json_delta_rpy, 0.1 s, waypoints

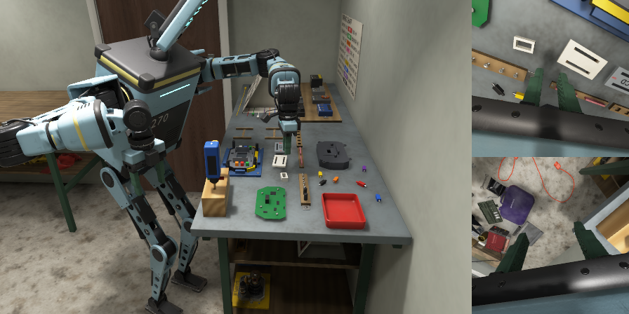R 352 -376 144, 1 0 -100, 17 99 0, 70. L 565 104 92, 0 0 -100, -56 83 0, 23. Base. Camera 1018 -986 650, -47 76 -44, 86 51 -4

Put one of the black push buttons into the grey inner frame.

{"right": {"position": {"x": 0.7, "y": 0.4, "z": 0.6}}, "left": {"position": {"x": 46.9, "y": 19.7, "z": -0.1}, "rotation": {"roll": 0.1, "pitch": -0.3, "yaw": 0.3}}, "base": {"forward": -0.8, "left": -0.4, "turn_left": 0.0}}
